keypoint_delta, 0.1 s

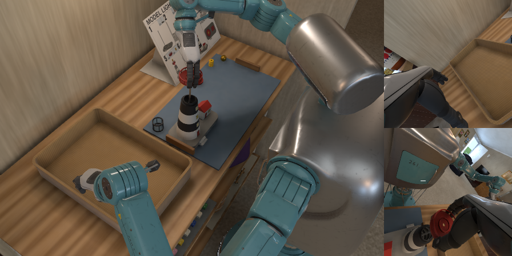R 25 676 776, 0 100 0, 13 0 -99, 67, tips 15 5 124, 22 86 125, 4 87 125. L -182 728 381, 0 100 0, 84 0 -54, 96, tips 15 12 123, 21 -106 124, 4 -106 125. Base. Camera 975, 3 77 64, 100 -4 0

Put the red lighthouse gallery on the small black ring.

R502507501500500484496500513t501515500i500490500m500496499 L500500500 B500500500
